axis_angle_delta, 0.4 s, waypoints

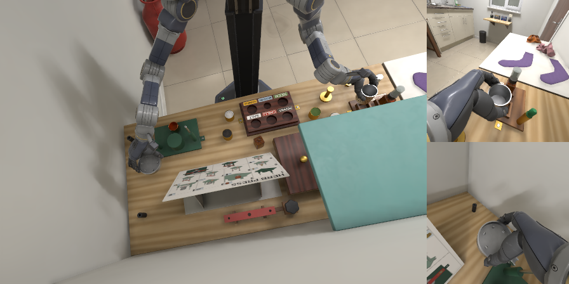R 602 -354 160, 23 14 -96, 55 -84 1, 90, tips 15 -5 125, 24 99 125, 6 99 125, -10 43 56, -22 42 51. L 270 501 120, 43 54 -72, 79 -62 0, 50, tips 16 -15 124, 24 -79 125, 7 -81 125, -10 -43 55, -22 -42 51. Base. Camera 777 54 999, -30 -17 -94, -8 98 -16

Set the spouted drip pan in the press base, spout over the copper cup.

right position: -10.0 4.2 4.6; rotation: 0.04 0.07 1.00 7.7; gripper: 7.5; thumb: 0.1 3.4 0.1; index: -0.1 -1.7 0.2; middle: 0.0 -1.7 0.0; ring: 0.0 0.0 0.0; little: 0.0 0.0 0.0
left position: 0.0 0.0 0.0; gripper: 3.5; thumb: 0.2 -3.0 -0.7; index: -0.1 1.5 -0.3; middle: 0.0 1.5 -0.4; ring: 0.0 0.0 0.0; little: 0.0 0.0 0.0
